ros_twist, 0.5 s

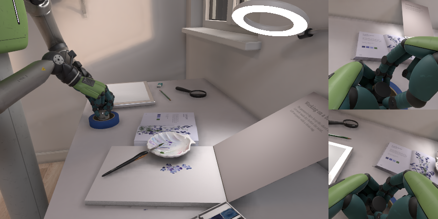R 345 120 70, -7 35 -94, 98 20 0, 21, tips 13 29 124, 25 66 125, 7 63 125, -10 43 56, -22 42 51. L 353 115 40, 27 -72 -64, -94 -34 0, 11, tips 15 -26 124, 17 -58 124, 6 -46 61, -11 -43 56, -22 -42 51. Camera 788 -635 385, -24 90 -37, 97 24 -3

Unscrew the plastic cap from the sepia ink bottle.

right_twist: {linear: {x: 0.001, y: 0.000, z: -0.001}, angular: {x: -0.01, y: 0.01, z: -0.03}}
right_gripper: {position: 0.005}
right_thumb: {thumb_x: 0.003, thumb_y: 0.000, thumb_z: 0.000}
right_index: {index_x: 0.000, index_y: 0.000, index_z: 0.000}
right_middle: {middle_x: 0.000, middle_y: 0.000, middle_z: 0.000}
right_ring: {ring_x: 0.000, ring_y: 0.000, ring_z: 0.000}
right_little: {little_x: 0.000, little_y: 0.000, little_z: 0.000}
left_twist: {linear: {x: 0.000, y: 0.000, z: 0.000}, angular: {x: 0.00, y: 0.00, z: 0.00}}
left_gripper: {position: 0.000}
left_thumb: {thumb_x: 0.002, thumb_y: 0.003, thumb_z: 0.001}
left_index: {index_x: 0.000, index_y: -0.002, index_z: 0.000}
left_middle: {middle_x: 0.000, middle_y: 0.000, middle_z: 0.000}
left_ring: {ring_x: 0.000, ring_y: 0.000, ring_z: 0.000}
left_little: {little_x: 0.000, little_y: 0.000, little_z: 0.000}
